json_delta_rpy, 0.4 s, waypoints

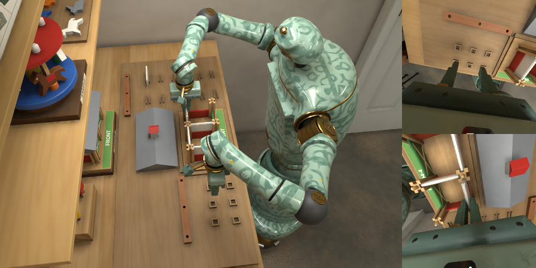R 498 -31 164, 0 0 -100, 100 0 0, 7. L 441 339 204, 1 0 -100, -1 -100 0, 46. Base. Camera 540 874 1193, -7 -60 -80, -99 11 0

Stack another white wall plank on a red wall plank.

{"right": {"position": {"x": -0.7, "y": -0.6, "z": -13.0}, "rotation": {"roll": 0.0, "pitch": -0.1, "yaw": 0.0}, "grip": 0.00}, "left": {"position": {"x": -0.1, "y": 0.0, "z": 0.0}}}
